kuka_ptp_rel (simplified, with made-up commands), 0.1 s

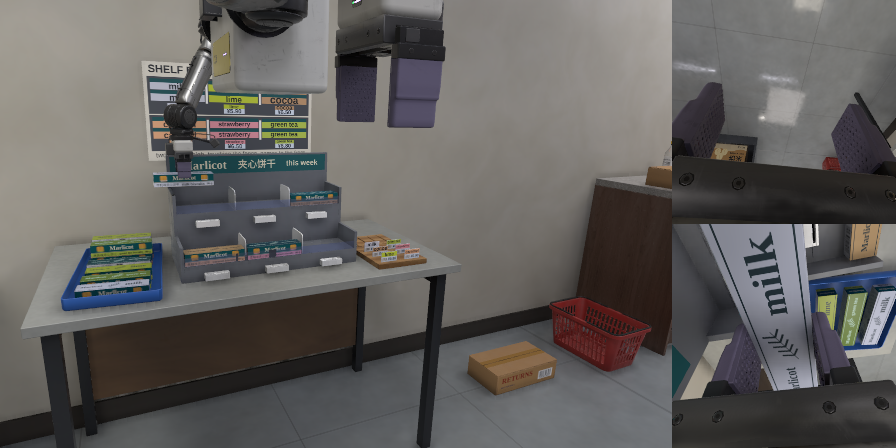R joints 40 106 -103 127 51 -35 39, 136 -511 306, 0 0 -100, -3 100 0, 45. L joints 91 33 91 124 90 88 23, 48 622 525, 0 0 -100, 0 -100 0, 94. Torso joints 626. Base. Camera 245 996 529, -37 -89 -25, -92 38 3

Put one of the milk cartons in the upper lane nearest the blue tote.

R: PTP_REL {A1 -0.31, A2 0.86, A3 -2.43, A4 0.14, A5 -3.11, A6 2.18, A7 1.50}
R: GRIP(38.8)
